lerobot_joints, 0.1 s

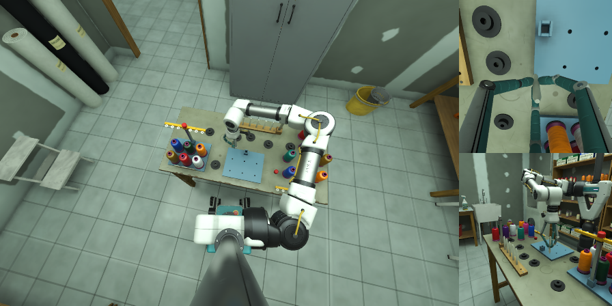R joints 107 23 -114 95 -78 71 105, 501 -5 96, 1 0 -100, -79 61 -1, 6, tips 0 -10 199, 10 6 200, -7 4 199. Torso joints 333. Base. Camera 77 -3 1032, 36 1 -93, 3 -100 0
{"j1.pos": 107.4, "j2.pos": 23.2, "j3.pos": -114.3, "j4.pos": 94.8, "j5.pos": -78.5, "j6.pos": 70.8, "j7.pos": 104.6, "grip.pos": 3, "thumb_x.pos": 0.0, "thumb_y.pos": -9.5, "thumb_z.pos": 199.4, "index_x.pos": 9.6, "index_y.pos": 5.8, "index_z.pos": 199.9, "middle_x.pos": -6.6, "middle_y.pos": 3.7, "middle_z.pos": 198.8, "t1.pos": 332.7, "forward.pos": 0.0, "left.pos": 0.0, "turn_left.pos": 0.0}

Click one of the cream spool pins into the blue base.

{"j1.pos": 109.2, "j2.pos": 23.7, "j3.pos": -114.1, "j4.pos": 105.8, "j5.pos": -79.9, "j6.pos": 69.8, "j7.pos": 114.7, "grip.pos": 0, "thumb_x.pos": 0.0, "thumb_y.pos": 1.0, "thumb_z.pos": 195.4, "index_x.pos": -2.9, "index_y.pos": -5.2, "index_z.pos": 193.9, "middle_x.pos": 3.9, "middle_y.pos": -0.8, "middle_z.pos": 194.8, "t1.pos": 332.7, "forward.pos": -0.1, "left.pos": 0.0, "turn_left.pos": 0.0}
